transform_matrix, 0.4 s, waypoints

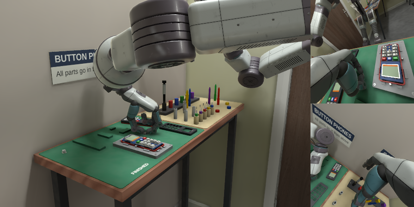R 711 -82 1058, 0 0 -100, 100 0 0, 119, tips 21 -14 152, 30 130 154, 6 130 155. L 719 146 804, 0 0 -100, 86 51 0, 0, tips 24 -46 133, 27 -70 136, 9 -54 83. Camera 254 901 1146, 47 -84 -25, -87 -49 -1
right matrix: 0.000 1.000 0.000 0.711 1.000 0.000 0.000 -0.082 0.000 0.000 -1.000 1.058; gripper: 0.119; thumb: 0.021 -0.014 0.152; index: 0.030 0.130 0.154; middle: 0.006 0.130 0.155
left matrix: -0.512 0.859 -0.002 0.719 0.859 0.512 0.000 0.146 0.001 -0.002 -1.000 0.804; gripper: 0.000; thumb: 0.024 -0.046 0.133; index: 0.027 -0.070 0.136; middle: 0.009 -0.054 0.083

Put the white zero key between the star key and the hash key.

right matrix: 0.000 1.000 -0.001 0.711 1.000 0.000 0.000 -0.082 0.000 -0.001 -1.000 1.058
left matrix: -0.511 0.860 0.004 0.719 0.860 0.511 0.001 0.147 -0.001 0.004 -1.000 0.816; gripper: 0.001; thumb: 0.025 -0.050 0.131; index: 0.028 -0.065 0.134; middle: 0.009 -0.055 0.079
